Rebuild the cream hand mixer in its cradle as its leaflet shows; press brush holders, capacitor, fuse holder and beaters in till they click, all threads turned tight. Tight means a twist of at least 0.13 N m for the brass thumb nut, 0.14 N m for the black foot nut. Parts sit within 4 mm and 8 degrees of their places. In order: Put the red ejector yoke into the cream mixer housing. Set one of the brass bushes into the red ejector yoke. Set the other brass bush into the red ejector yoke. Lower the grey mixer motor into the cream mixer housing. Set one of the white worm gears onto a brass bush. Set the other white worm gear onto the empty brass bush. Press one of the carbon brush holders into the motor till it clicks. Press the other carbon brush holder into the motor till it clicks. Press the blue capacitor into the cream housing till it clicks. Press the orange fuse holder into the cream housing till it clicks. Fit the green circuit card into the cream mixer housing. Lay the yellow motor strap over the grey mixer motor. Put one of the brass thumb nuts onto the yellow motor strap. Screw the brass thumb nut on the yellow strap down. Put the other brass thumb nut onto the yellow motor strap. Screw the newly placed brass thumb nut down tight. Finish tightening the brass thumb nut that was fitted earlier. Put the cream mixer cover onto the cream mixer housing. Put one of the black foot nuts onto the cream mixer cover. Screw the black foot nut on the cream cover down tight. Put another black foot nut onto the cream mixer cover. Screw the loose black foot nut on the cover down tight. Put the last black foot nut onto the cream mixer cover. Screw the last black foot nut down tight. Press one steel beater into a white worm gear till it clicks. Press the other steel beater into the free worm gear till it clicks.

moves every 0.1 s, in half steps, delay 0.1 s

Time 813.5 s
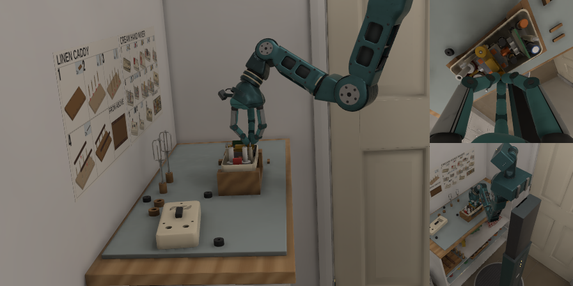C515 R517599627500600500598500520004t500488653i508505651m492505651e585566597

R500500500500524500500i505503503
R500496498500436500500m495503503
R500496500500390500500i505503502m497502501
R500500504500380502500i504502502m501500499
R500506504500380502500i499500500
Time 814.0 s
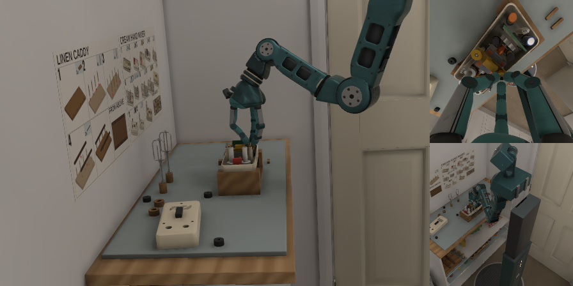C515 R518598627501600500597499523010t500488653i512507654m488507654e584566597

R498510502500396502500i498499499m502499499
R498510500500478500500i497498498
R500512498498570498500
R502512498500614500500
R502510498500622500500m502499499
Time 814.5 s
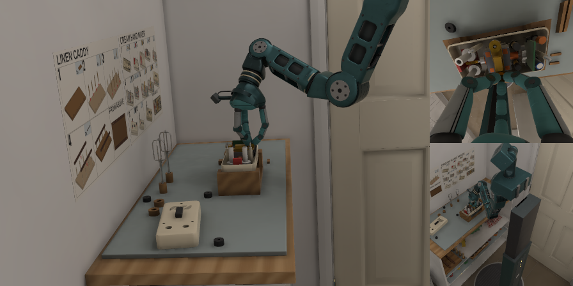C515 R517599627500600500579500561008t500489652i512507653m488507653e581564601

R502508500500624500500t500498501i498499499
R500502500502608500500
R500496500502524500500i497498499
R500492500500434500500
R500494502500390500500t500499501
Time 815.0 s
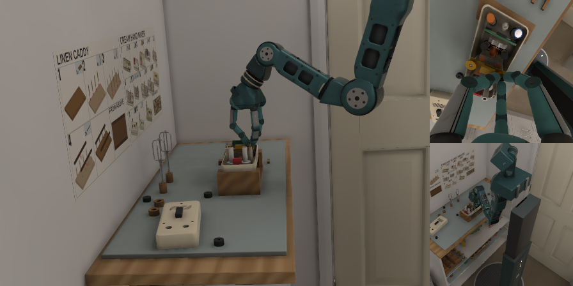C515 R518599627501600499599499484008t500488652i511506653m490506652e587567593

R498498502500380502500t500501500i499500500
R498506502500380502500t500501500i501500501
R498510502500396502500
R498512500500480500500i502501501m500500501
R498516498498568498500
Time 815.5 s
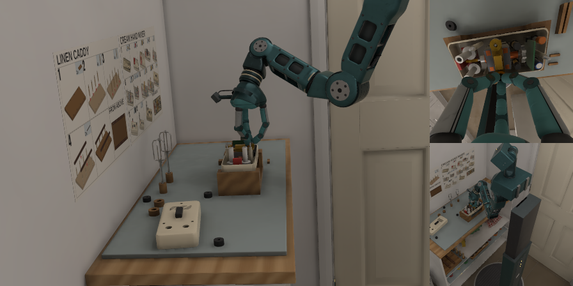C515 R518599627500600501565500576005t500488653i508505651m490506652e579563603

R500516496498614498500i504502502
R500514496500622500500i505503503
R500510498500624500500t500499500i505503503m499501500
R498506498500608500500i506503503
R498500498500526500500i506504504
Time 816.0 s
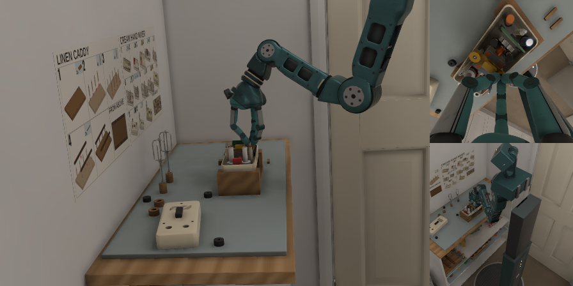C515 R518599627500600500600500499004t500489652i508504651m490506652e586567595

R500494498500436500500i507504504
R500496502500390500500
R500498504500388502500
R498498502500428502500i498499499
R498500500500474502500i496498498
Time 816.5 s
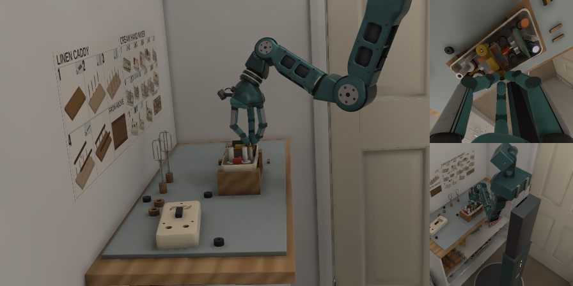C515 R518598627501600500591499542011t500488653i514508655m489506652e583565599

R498500500
hold
R500500500500492500500
R502506502500450500500
R500512502500422500500
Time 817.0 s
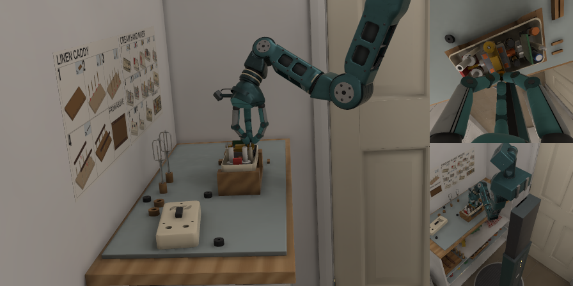C515 R517598627500600500584500555008t500488653i511506653m489506652e581565600

R498512500500484500500
R500512498500570498500m501500500
R502512498500614498500
R502510498500622500500
R500508498500624500500
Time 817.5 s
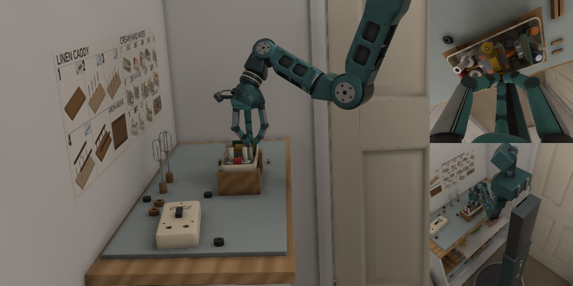C515 R517599627501600500591499542007t500488652i510506652m489506652e583565599

R500504500500608500500
R500498500500524502500m501499500
R500492498500434502500
R500494500500390500500
R500498502500382500500
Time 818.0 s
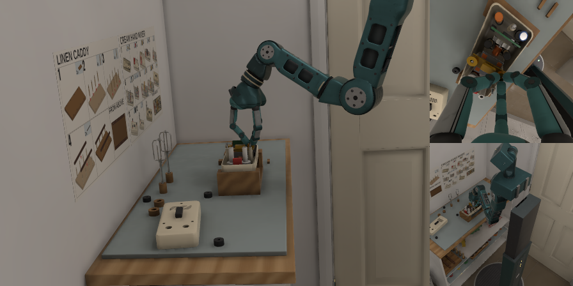C515 R518599627501600499600499502007t500488652i510506653m490506652e586567595

R498504502500380502500
R498510502498396502500m499500500
R498512500498478500500
R500514500500568500500
R500514498500612498500
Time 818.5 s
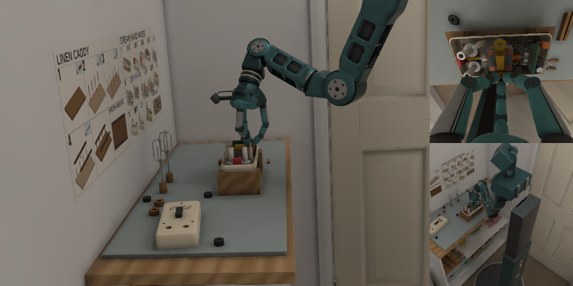C515 R517599627500600500567500574007t500488652i510506652m490506652e579563602

R500512498500622498500t500501500
R500508500500624500500
R500504500500608502500
R500498500502526502500m500500501
R500492498502436500500
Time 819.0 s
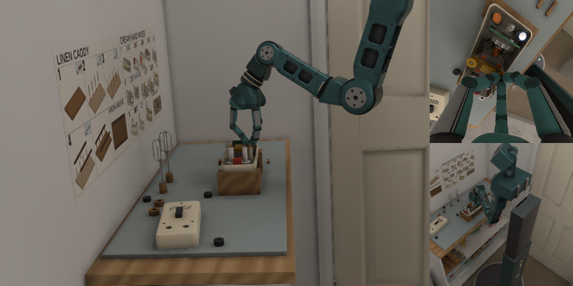C515 R517599627501600499598499481007t500488653i510506652m490506652e587567593

R500494500500390500500
R500498504500380500500
R498506504500378502500
R498510502498396502500
R498510500498480500500t500499500
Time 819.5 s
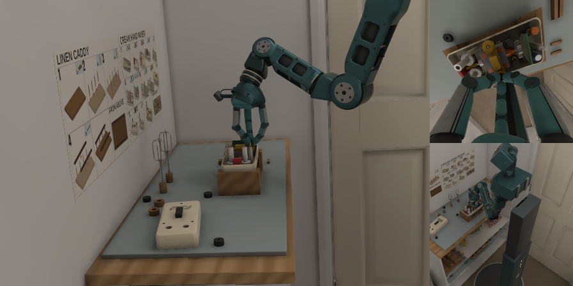C515 R518599627500600501578499563007t500489652i510506652m490506653e581564601

R500514500500568498500
R500514498500612498500
R500512498500622500500
R500508500500624500500
R500504500502608500500t500499501
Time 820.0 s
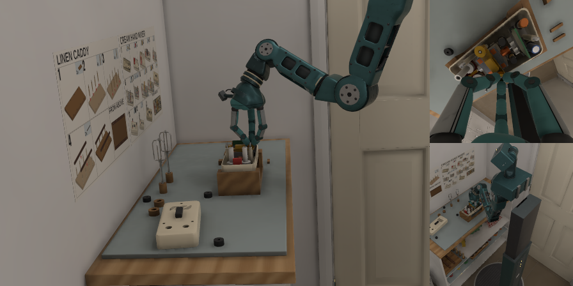C515 R518599627501600500598500521007t500489652i510506652m490506652e585566597

R498498500502524500500t500499501
R500492500500434500500
R500494502500390502500
R498498504500382502500
R498504502500380502500t500501500
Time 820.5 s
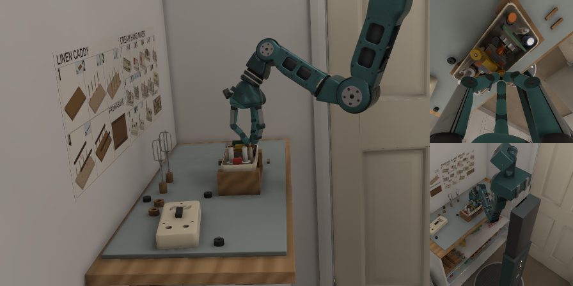C515 R518598627501600500597499524008t500487653i511506653m490506653e584566597

R498510500500396502500
R498512500500478500500
R500514500498568498500
R500514498500614500500
R500512498500624500500t500500499
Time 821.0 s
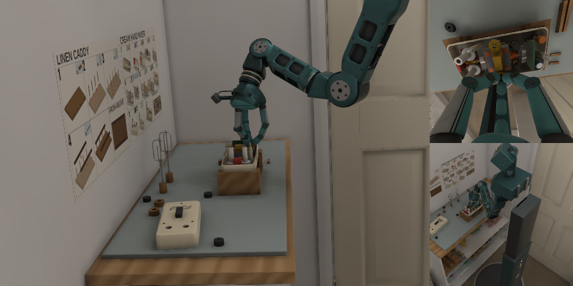C515 R517599627500600500579500561007t500488653i509505652m489506653e581564601

R500508498500624500500
R500504500500606500500i501501501
R500498500500524500500
R500492500500436500500m500500499
R500492502502392502500
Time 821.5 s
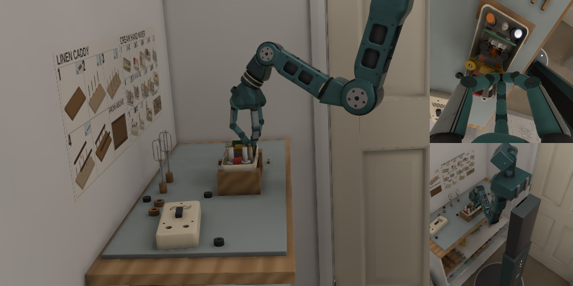C515 R518599627501600499599499484007t500488652i510506652m490506653e587567593

R498498502500382502500
R498506502500378500500m500500501
R498510502500394502500m500500501
R498512500498478502500
R498512498498570500500t500500501
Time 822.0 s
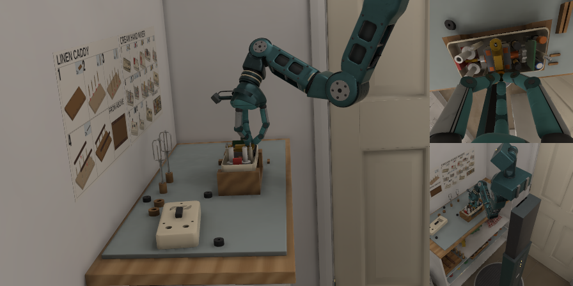C515 R518599627500600501565500576007t500488652i510506652m489506653e579563603

R500512498500614498500i501500501
R500512498500624498500
R500508498500624500500
R500504498500608500500t500499501
R500498500502524500500m501500499
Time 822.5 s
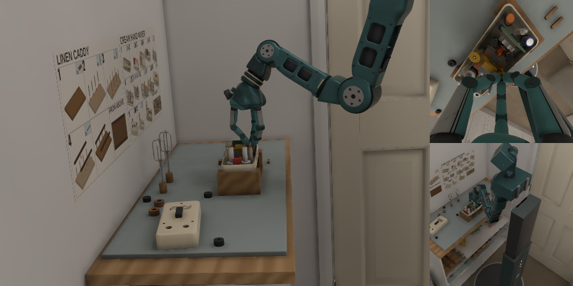C515 R518599627500600499600499498007t500489652i510506652m489506653e586567595

R500492500502434500500
R500494502500390500500
R498498502500390502500
R496498502500430502500
R498498502500474502500m499500501
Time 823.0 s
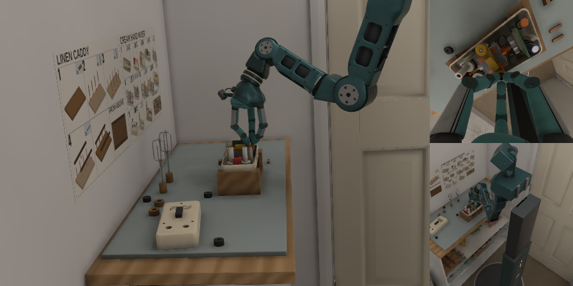C515 R518599627501600500591499542007t500488653i511506653m490506652e583566598

R500500500
hold
R500500500500492500500
R500506500500450498500
R500512502500422498500
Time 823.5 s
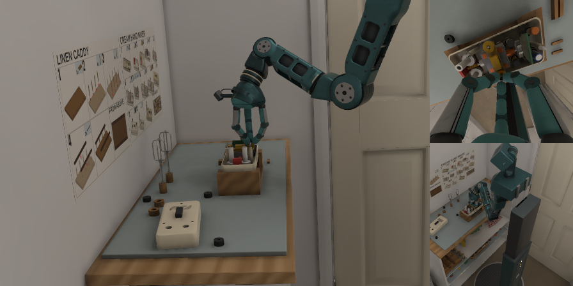C515 R518598627500600500584500554008t500488653i511506653m489506653e582565600

R498514502498484500500
R498514498498570500500t500500499
R502512496500612500500
R502512496500622500500m501499499
R500508498500624500500
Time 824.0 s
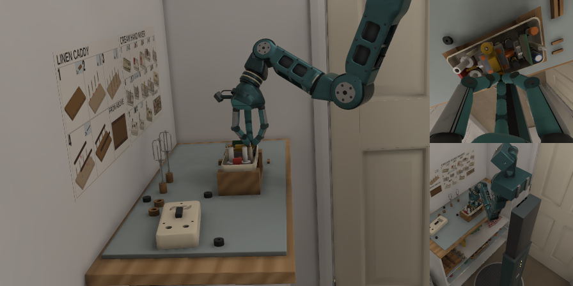C515 R518599627500600500591500542007t500488652i509505651m489506653e583565598

R500504498500606500500i502501502
R500498498500524500500t500501500
R500492498500436500500i503501502
R500494500500390500500
R498498502498380502500i501500500
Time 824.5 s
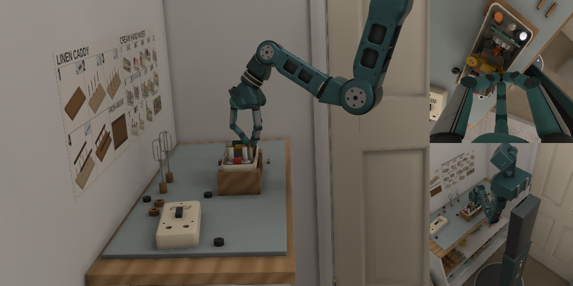C515 R518599627501600500600499501007t500488652i511506653m490506652e586567595

R498506502498380502500i499500499
R498510502498396502500
R498512500500478500500
R500512498500568498500t500499501
R502512498500612498500
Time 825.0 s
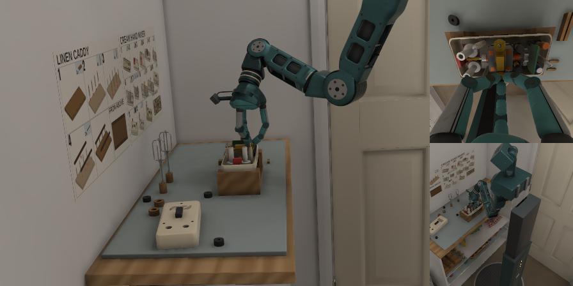C515 R517599627500600500567500574007t500489652i511506652m489506652e579563602

R502512498500622500500t500498501m501500501
R502508500500624500500
R500504500500608500500i499499500
R500498500500526500500t500498501
R500492500500436500500
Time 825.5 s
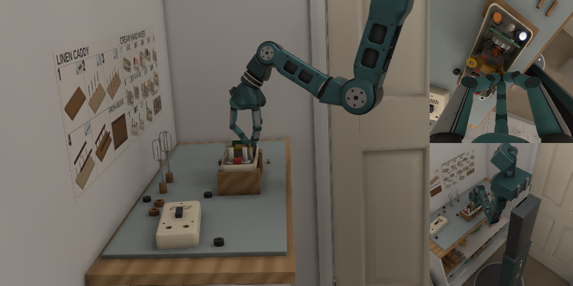C515 R517599627501600499598499481007t500489652i511506652m490506653e587567593

R500494502500390500500
R500498502500380502500t500501500
R498506502500378502500t500501500
R498510502500396502500
R498512500498478500500i501501501
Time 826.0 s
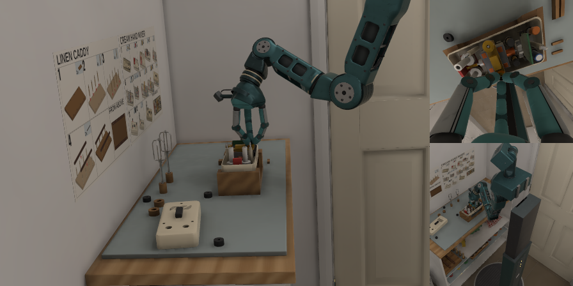C515 R518599627501600500578499563006t500488653i509505652m490506653e581564601

R498516498498568500500
R500516496500614498500i503502502m500500499
R500514496500624498500
R500510498500624498500i504503503
R500506498500606500500i505503503
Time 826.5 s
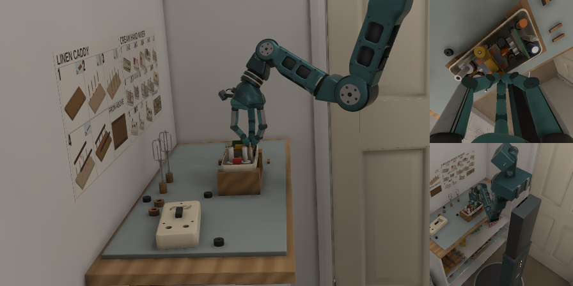C515 R518599627500600500598500521005t500489652i508505651m490506652e585566596

R500500498500524502500t500499500
R500494498500436500500i505503503
R500496502500392500500i505503503
R500500504500380502500i502501501
R498506502500378502500i498499499
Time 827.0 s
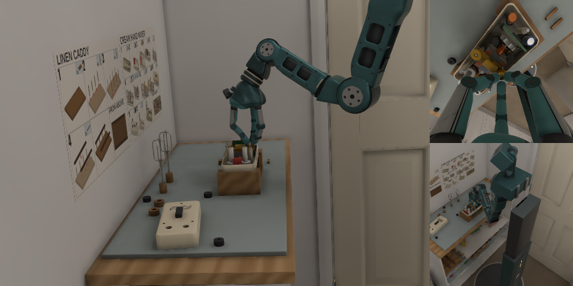C515 R518599627501600500597499523009t500488652i513507654m490506652e584566597

R498510502500396502500
R498510500498480500500
R500512500500570498500i498499499m500500501
R500512500500614498500i498499499
R500510500500622500500
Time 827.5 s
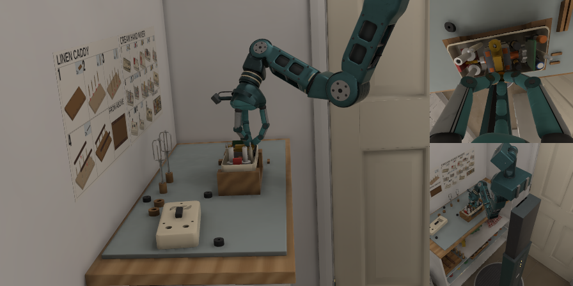C515 R518600627501600500579500561008t500488652i512507653m490506651e581564601

R500508500502624500500i498499499
R498502500502608500500i497499499
R498496500502524502500
R500492502502434502500t500501500m499501501
R500494502500392500500
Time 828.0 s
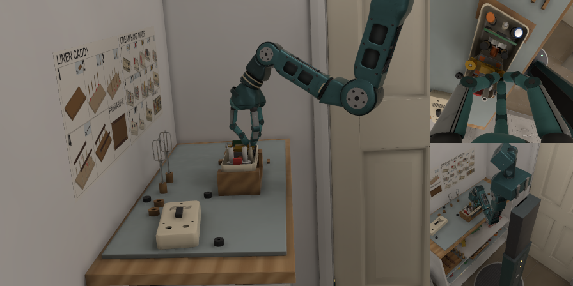C515 R518599627501600499599499484008t500488652i511506653m490506653e587567593

R498498502500382500500
R498504502500378502500i501500500
R498510502498394502500m500500499
R498512500498478500500
R498514498498568500500i503502502
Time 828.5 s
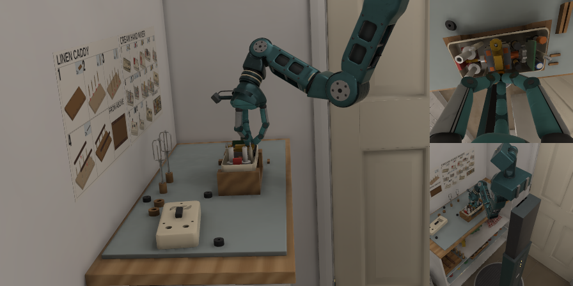C515 R518599627500600501565500576005t500488652i508505651m489506653e579563603

R500514498500614500500
R500512498500624498500i504503503
R500510498500624498500t500499501i505503504
R498504498500608500500
R500498498500524500500i506503505
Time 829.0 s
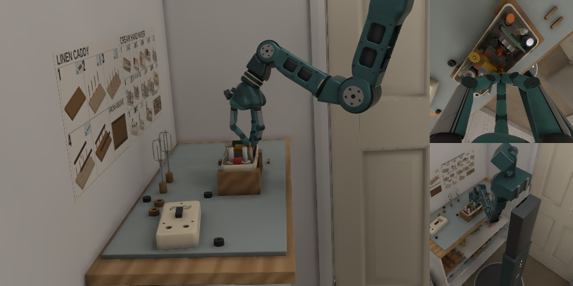C515 R518599627501600500600499499005t500489652i508504650m489506652e586567595

R500494500500434500500
R502496502500392500500i506503503
R500500504500390502500
R498500502500428504500i499500499
R496498502500472502500i497498498
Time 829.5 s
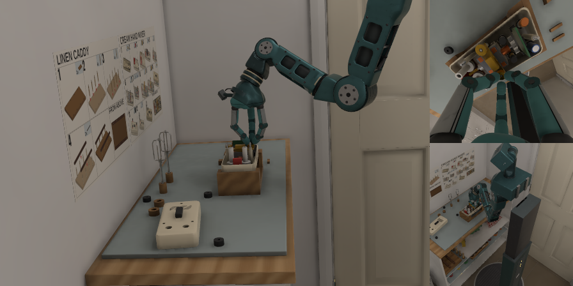C515 R518599627501600500591499542010t500488653i514508655m489506652e583565599

hold
hold
R502508498500452500500
R502514500500418500500
R500512502500480500500
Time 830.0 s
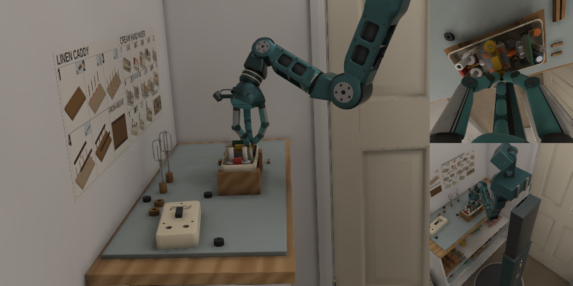C515 R518599627500600500577500564008t500488653i511506653m489506652e581564601

R498514500498568500500t500500499
R500514498498614498500
R500512496500622500500
R500508496500624500500t500501500
R500504498500608500500i502501502m501499501
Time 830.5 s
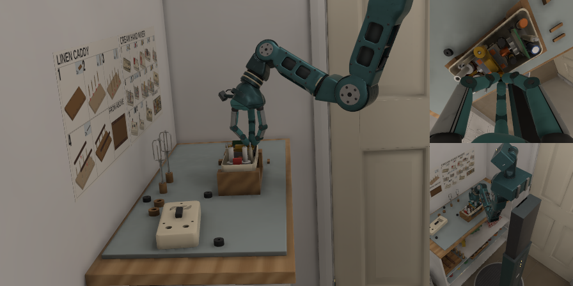C515 R518600627500600500598500521007t500487652i509505651m489506652e585566596

R500498498500524500500i502501502
R500492498500434500500i503502502
R500494500500390500500
R498498502500380502500i500500499
R498506502498380502500
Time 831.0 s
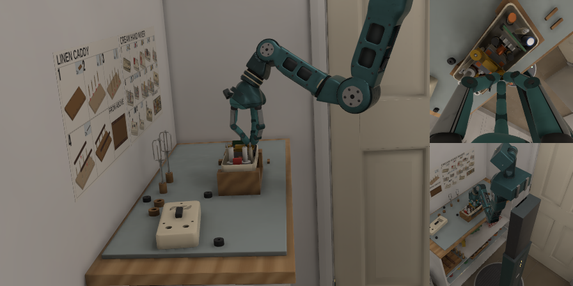C515 R518599627501600500597499523008t500488652i511507653m490506653e585566596

R498510502498396502500m500500499
R498512502500480500500
R500514498500568498500
R500512498500612498500
R500512498500622500500t500499501i501500502
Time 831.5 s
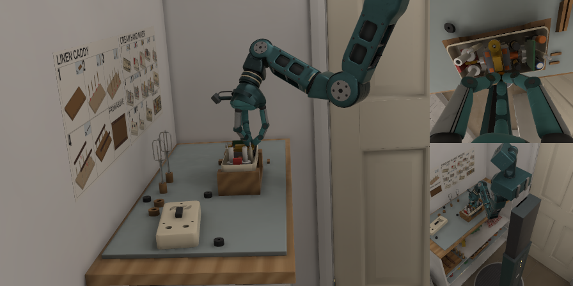C515 R517600627500600500580500561007t500489652i510506651m489506652e581564601

R500508498500624500500
R500504498500608500500
R500498498500524500500
R500494498500436500500t500499500
R500494502500390502500
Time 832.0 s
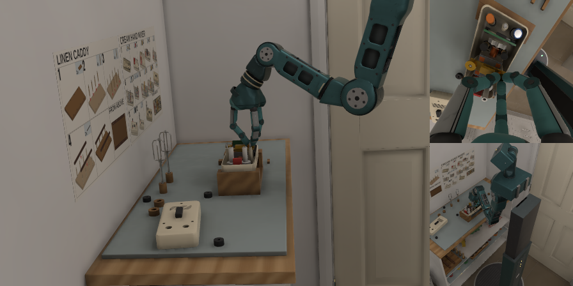C515 R518599627501600500599499484007t500488653i510506653m490506652e587567593

R500498502500380502500
R498506502500380502500i500500499
R498510502498396502500t500501500
R498512500498478500500
R498514498500568498500
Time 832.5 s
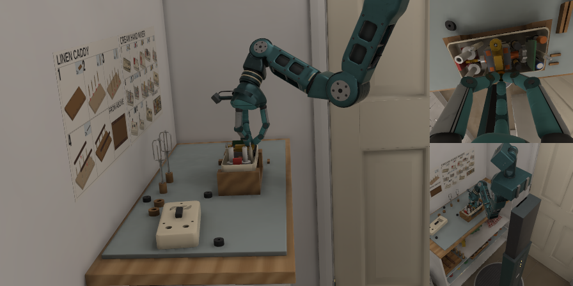C515 R518599627500600500565500576007t500488653i510506652m490506652e579563602

R500514498500614498500
R500512498500624500500
R500508498500624500500i501501502
R500504498500606500500m500500501
R500498500500524500500
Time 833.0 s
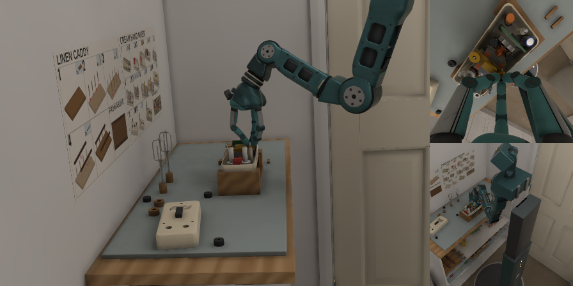C515 R518600627500600500600500498007t500488652i510506652m490506652e586567594

R500494500500434500500
R500494500500390500500
R500498502500382502500
R498506502500380502500
R498510502500396502500i499500499m500500499
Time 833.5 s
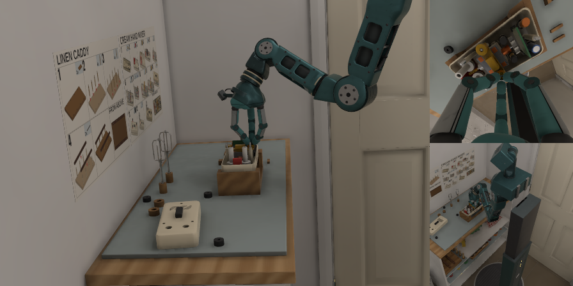C515 R518599627501600500590499544007t500488653i511506653m490506653e583565599

R498512500500478500500
R498514498498568500500t500499500
R500514498500614498500
R500512498500624498500
R500510500500624500500
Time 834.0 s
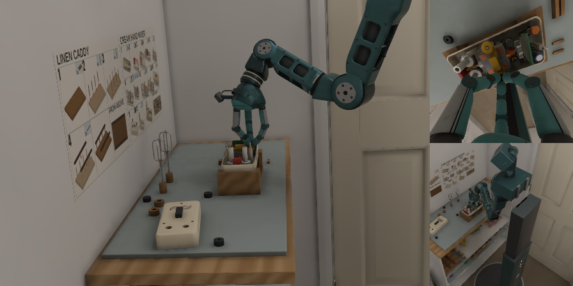C515 R518600627500600500591500542006t500489652i510506652m490506652e583566598

R500504500500608500500t500498501i500500501
R500498500500524500500
R500494500502434500500t500498501
R500494502502390502500
R498498502500380502500t500500501
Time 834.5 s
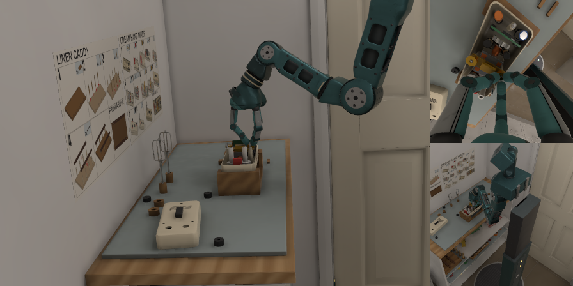C515 R518599627501600500600499501008t500487652i510506653m490506652e586567595

R498504502498380500500t500501500
R498510502498396500500
R498512500500478502500
R498514498500568500500
R500514496500612498500
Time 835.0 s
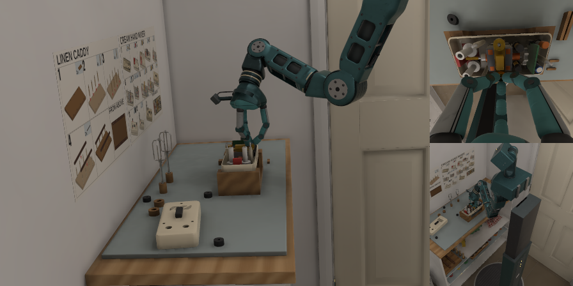C515 R518600627499600500567500574006t500488653i509505652m490506652e579563602

R500512496500622498500i502501501
R500510498500624500500m500500501
R500504498500608502500
R500498498500526502500
R500492500500436500500i502501501
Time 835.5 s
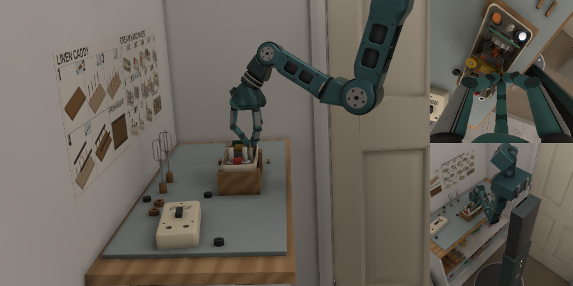C515 R518600627500600500598500481007t500488652i510506652m490506653e587568593

R500494502500390500500
R498498502500388502500i500500501
R498498502500428502500i499500500
R498498502
R498500500500496500500
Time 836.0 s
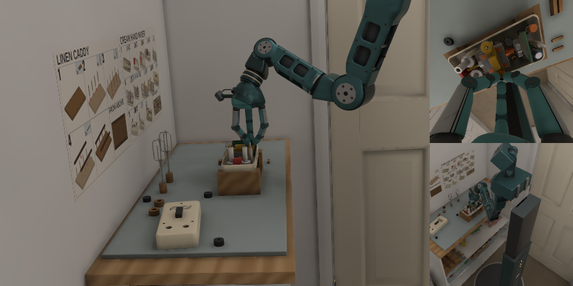C515 R518599627500600500586500551008t500488653i511506653m489506653e582565599

hold
hold
R500506502500452500500
R500512502500418500500
R500512500498482500500
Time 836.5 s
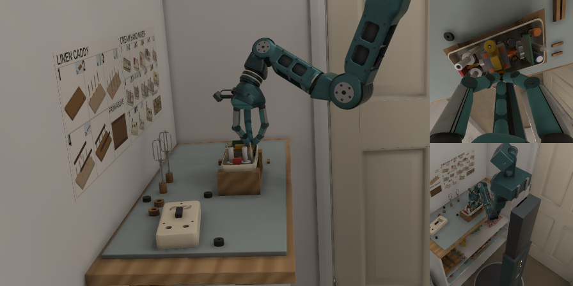C515 R518599627500600500577500564008t500488653i511506653m489506653e581564601

R500514498498568498500m500500499
R502514498500612498500
R502512496500622500500m501499499
R502508496500624500500
R500504498500608500500m502499500
